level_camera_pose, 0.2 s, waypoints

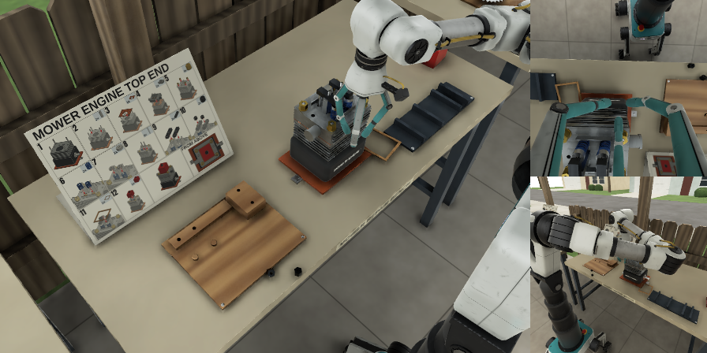R 200 820 764, 0 100 -1, -97 0 -26, 30, tips 0 -21 200, 19 11 199, -18 11 199. Base. Camera 1024, 0 79 62, 100 0 0
R550705441500600499403500474030t500500500i500500500m500500500 B500500500

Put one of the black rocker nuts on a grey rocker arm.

R539715425500600499426499433030
